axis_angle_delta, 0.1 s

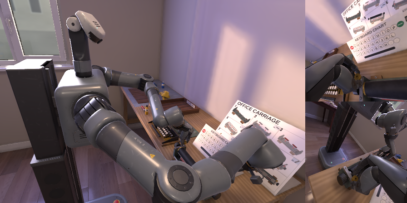R 508 -354 101, -1 -2 -100, -47 88 -1, 15, tips 17 32 123, 25 63 124, 6 62 124, -14 43 57. L 501 -99 106, 0 1 -100, -88 -47 -1, 14, tips 17 -31 123, 25 -63 125, 6 -58 123, -14 -43 57. Base. Camera 89 -659 630, 33 85 -41, 94 -34 5

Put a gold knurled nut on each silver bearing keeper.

right position: 0.0 0.0 0.0; gripper: 0.0; thumb: 0.1 0.6 -0.2; index: 0.0 -0.3 -0.1; middle: 0.0 -0.2 -0.1; ring: 0.0 -0.1 -0.1
left position: 0.0 0.0 -0.5; rotation: 0.99 0.13 0.00 0.5; gripper: 0.0; thumb: 0.1 -0.6 -0.2; index: 0.0 0.5 -0.1; middle: 0.0 0.1 -0.1; ring: 0.0 0.0 0.0
base: 0.0 0.0 0.0
